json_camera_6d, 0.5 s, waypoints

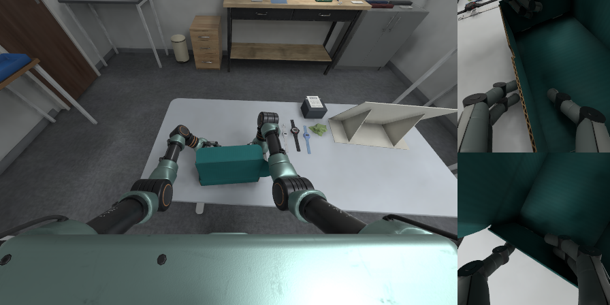R 133 55 775, -13 81 57, -56 -54 63, 52, tips 0 -38 145, 12 24 145, -12 38 147. L -64 15 841, 69 41 60, -27 91 -31, 43, tips 0 30 145, 12 -31 147, -12 -30 147. Base. Head 0 57. Camera 741, 0 -54 -84
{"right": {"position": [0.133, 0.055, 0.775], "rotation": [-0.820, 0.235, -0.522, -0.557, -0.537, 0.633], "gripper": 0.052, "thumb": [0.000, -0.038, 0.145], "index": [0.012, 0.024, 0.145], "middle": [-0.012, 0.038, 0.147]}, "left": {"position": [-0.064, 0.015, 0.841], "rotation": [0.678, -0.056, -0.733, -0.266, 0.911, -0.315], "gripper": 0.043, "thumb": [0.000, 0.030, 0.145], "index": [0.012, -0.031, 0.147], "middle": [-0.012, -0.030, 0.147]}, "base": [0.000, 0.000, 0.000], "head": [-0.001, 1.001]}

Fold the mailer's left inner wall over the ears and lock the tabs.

{"right": {"position": [0.136, 0.047, 0.772], "rotation": [-0.896, 0.186, -0.403, -0.444, -0.382, 0.810], "gripper": 0.065, "thumb": [0.000, -0.042, 0.146], "index": [0.012, 0.040, 0.147], "middle": [-0.012, 0.041, 0.147]}, "left": {"position": [-0.063, 0.022, 0.848], "rotation": [0.679, -0.052, -0.732, -0.264, 0.914, -0.309], "gripper": 0.053, "thumb": [0.000, 0.040, 0.146], "index": [0.012, -0.030, 0.147], "middle": [-0.012, -0.030, 0.147]}, "base": [0.000, 0.000, 0.000], "head": [-0.002, 1.001]}
